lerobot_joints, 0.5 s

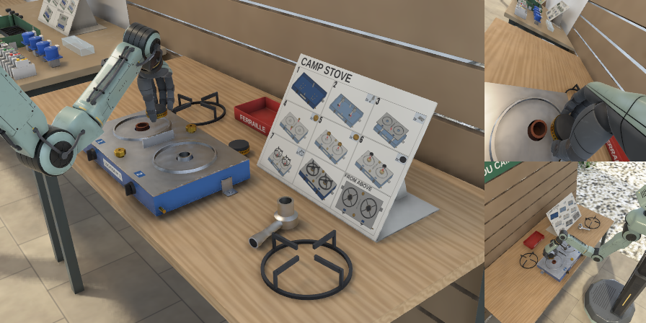R joints -15 21 101 20 -90 -29, 614 236 928, 0 0 -100, 64 77 0, 49, tips 20 22 148, 27 90 150, 5 90 150, -17 85 146. Torso joints 662. Base. Camera -78 -1112 1558, 51 72 -47, 79 -61 -6
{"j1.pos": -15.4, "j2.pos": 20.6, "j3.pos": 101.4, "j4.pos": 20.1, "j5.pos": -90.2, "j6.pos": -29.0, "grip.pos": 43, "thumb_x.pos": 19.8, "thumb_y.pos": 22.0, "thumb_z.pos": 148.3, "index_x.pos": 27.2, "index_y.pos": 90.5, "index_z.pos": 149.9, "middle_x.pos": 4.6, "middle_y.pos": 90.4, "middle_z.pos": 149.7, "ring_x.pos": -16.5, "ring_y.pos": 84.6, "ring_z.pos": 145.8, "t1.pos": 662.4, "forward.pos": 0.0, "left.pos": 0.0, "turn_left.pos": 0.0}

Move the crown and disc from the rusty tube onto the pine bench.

{"j1.pos": -7.4, "j2.pos": 35.8, "j3.pos": 74.5, "j4.pos": 31.4, "j5.pos": -89.2, "j6.pos": -53.7, "grip.pos": 30, "thumb_x.pos": 21.4, "thumb_y.pos": 45.2, "thumb_z.pos": 143.4, "index_x.pos": 26.6, "index_y.pos": 75.4, "index_z.pos": 147.0, "middle_x.pos": 5.2, "middle_y.pos": 82.1, "middle_z.pos": 147.7, "ring_x.pos": -16.6, "ring_y.pos": 85.0, "ring_z.pos": 145.8, "t1.pos": 662.5, "forward.pos": 0.1, "left.pos": 0.0, "turn_left.pos": 0.0}
